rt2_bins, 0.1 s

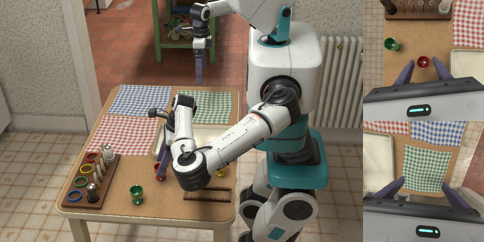R 331 -298 169, 0 0 -100, 0 -100 0, 128. L 426 163 59, 34 7 -94, 19 -98 0, 64. Base. Camera 157 1235 1017, 14 -80 -58, -99 -14 -5

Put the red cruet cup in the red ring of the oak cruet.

0 128 128 128 128 128 128 0 128 128 125 128 128 128 128 128 128 128
